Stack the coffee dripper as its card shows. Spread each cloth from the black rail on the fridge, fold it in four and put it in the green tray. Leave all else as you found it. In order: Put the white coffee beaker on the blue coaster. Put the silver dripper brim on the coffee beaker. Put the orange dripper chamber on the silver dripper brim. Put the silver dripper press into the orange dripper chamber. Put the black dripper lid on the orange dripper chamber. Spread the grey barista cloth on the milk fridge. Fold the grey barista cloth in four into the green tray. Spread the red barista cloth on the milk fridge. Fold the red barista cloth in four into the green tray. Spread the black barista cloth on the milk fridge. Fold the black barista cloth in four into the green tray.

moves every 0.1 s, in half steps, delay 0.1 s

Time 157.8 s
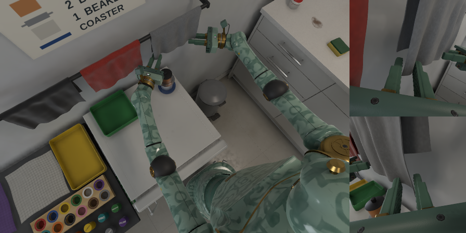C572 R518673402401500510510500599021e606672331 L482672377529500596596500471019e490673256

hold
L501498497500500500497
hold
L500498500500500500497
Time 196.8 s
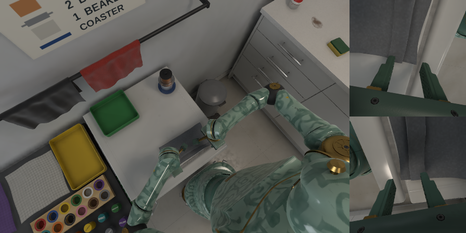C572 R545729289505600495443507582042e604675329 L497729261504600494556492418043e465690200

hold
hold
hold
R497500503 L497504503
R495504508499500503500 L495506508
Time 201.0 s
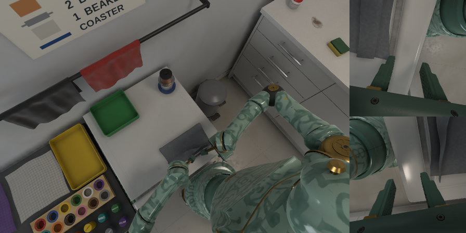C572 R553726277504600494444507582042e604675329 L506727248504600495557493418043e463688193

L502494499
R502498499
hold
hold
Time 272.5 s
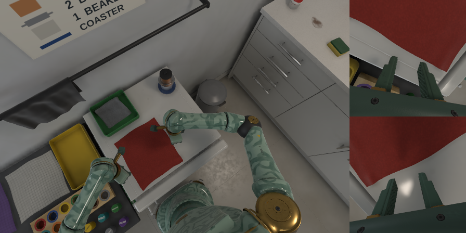C572 R497721293496599491467507594037e572673294 L443721256510599501577493436038e411676190

R488502507509474497500 L499504515502526510500
R489502506509476497500 L498502513501524508500
R489502506508480497500 L500500511501520508500
R491502505506484498500 L499502509500516506500
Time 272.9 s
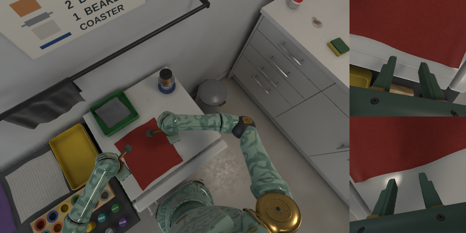C572 R494722295499600497450503587037e567673293 L443722259503600500564498423038e413676193

R493502505504486499500 L501502508499514504500
R495500504504490501500 L500500506501510504500
R496500501504494501500 L499500504501506504500
R499500498502496499500
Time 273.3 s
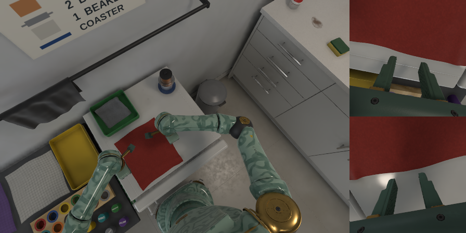C572 R493722296500600500444500583037e565674293 L443722261500600500557500418038e415676195

hold
hold
R497510497 L503510503
R492520495 L506522506
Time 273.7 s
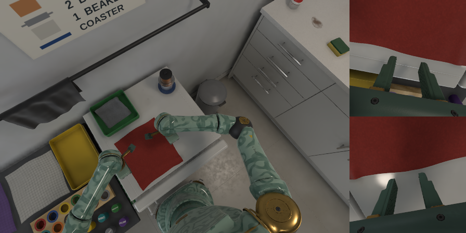C572 R493723296500600500443500582037e565674293 L443723262500600500557500418038e415676195

R490530495 L509532507500502500500
R490534497 L506536506
R492534496 L506536504
R497530497 L505532502e517524494
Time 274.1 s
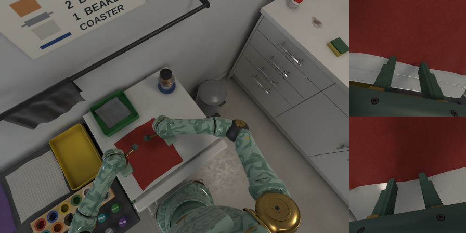C572 R490732295500600500443500582037e563678291 L444732263500600499556500417038e419681196

R499524498 L503524501
R499516498 L502514499
R499508498 L502508499
L500504500502500499497
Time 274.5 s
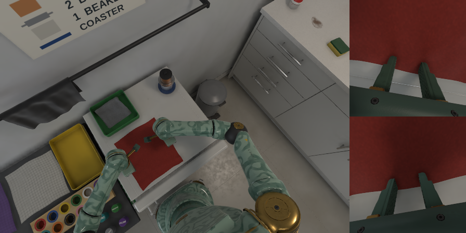C572 R490734295500600500443500582037e562680289 L445735263500600500556500417038e421683195

L499504498500500500496
hold
L499502498500500500503
hold
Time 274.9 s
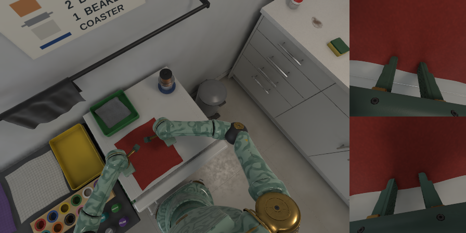C572 R490734295500600500443500582037e562680289 L445735263500600500556501417037e420683195

hold
R502502499500500500496 L500504500498500501497
hold
hold
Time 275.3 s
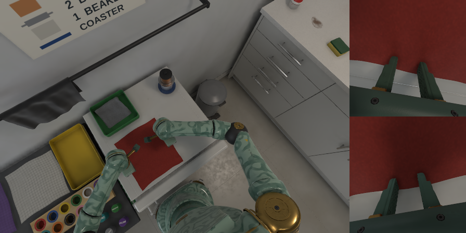C572 R490734295500600500443500582033e563680289 L445735263499600500556500417034e421683195

R500504500
hold
hold
L501504497499500498500
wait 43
R502504499498500501495 L499504498500500500497
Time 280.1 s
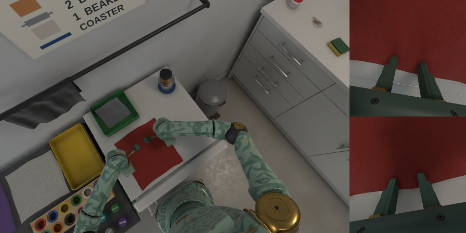C572 R490734295500600500443500582033e563680289 L445735263500600500556500417034e420683195

hold
L499506498
hold
hold
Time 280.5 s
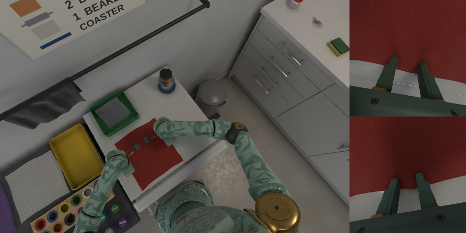C572 R490734295499600500443500582028e563680289 L445735263500600501556501417032e420683195

L500506500498500501497
hold
hold
R500504500499500498494 L501506497499500498497
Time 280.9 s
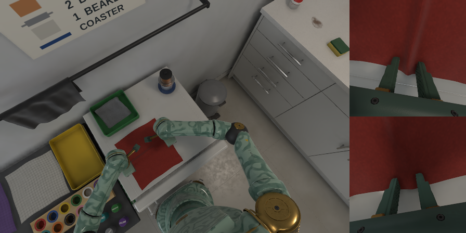C572 R490734295499600500443500582028e563681289 L445735263499600500556500417029e421683195

hold
R501506497 L499506498500500500497
hold
hold
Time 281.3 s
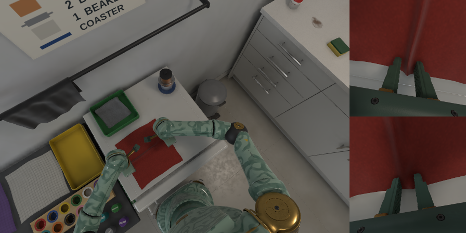C572 R490734295500600500443500582023e563680289 L445735263500600501556501417023e421683195

R502506499500500500496 L499506498497500499497
L499508498
L499508498500500500497
R502506499499500498500
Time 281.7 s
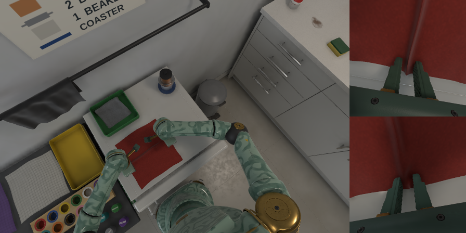C572 R490734295499600500443500582019e563681289 L445735263500600501556500417017e421683195

R502506499499500498493 L501508497500500500497
hold
L499508498497500499497
R500508500 L499508498497500499493
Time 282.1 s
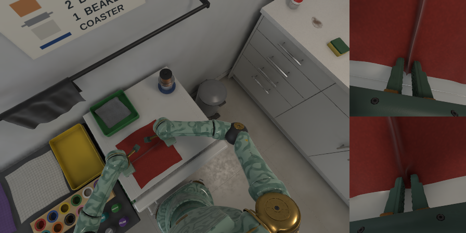C572 R490734295499600500443500582012e563680289 L445735263500600500556500417012e421683195

R500508500500500500494 L499508498500500500497
R502508499500500500494 L499508498500500500497
R502508499499500498500 L499508498498500501497
hold
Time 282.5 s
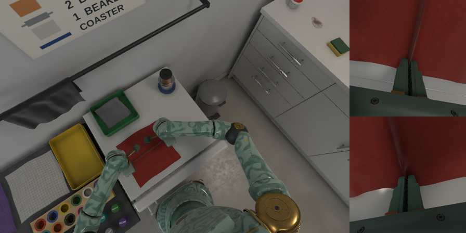C572 R490734295499600500443500582003e562680289 L445735263500600500556500417003e421683195

hold
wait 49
R503490501 L500490500500498500500
R503472501502500499500 L498470501
R500452500504500501495 L496450501503498501500
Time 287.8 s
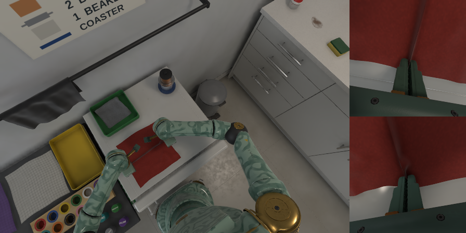C572 R490733295500600500443500582003e563679290 L445733264500600500557500418003e419682196

R500440500505500502500 L498442501503500503500
R499436503503500503500e503472514 L498438501503500503500
R498440505503500503500 L497438503503500503500
R493440511506500504500 L493440509506500504500
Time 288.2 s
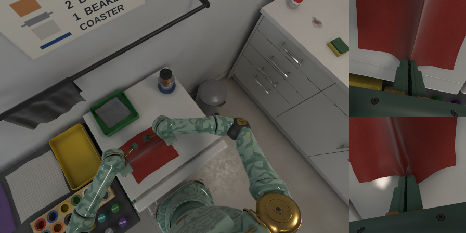C572 R490720295498600503443496582002e563672294 L444720264498600503557504418003e415674197

R489442517508500505500 L488442515508500505500
R485446523511500507500 L485446523509500507500
R482448528511500507500 L480448526512500509500e498478513
R479448529512500509500 L479450529512500509500
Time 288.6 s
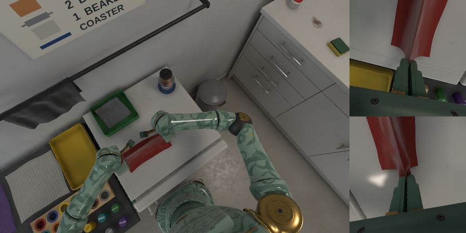C572 R487707299493599510444488582002e562666296 L441707268493599510557512418003e414668200

R477454532513500508500 L479454531512500509500
R476468539516500509500 L475468537514500510500
R471484544514500510500 L470484545514500510500
R467494548514500510500e480518492 L465494551514500510500
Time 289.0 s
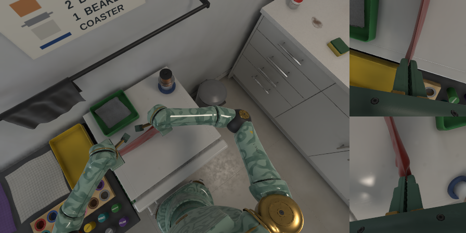C572 R481699307487597520445476580002e559663297 L436699276487597520555524420003e415665202

R467500548517500511500 L467498548517500511500
R474508539517500511500 L473508537517500511500
R485518524514500510500 L483518523514500510500
R501532497514500510500 L500530500514500510500
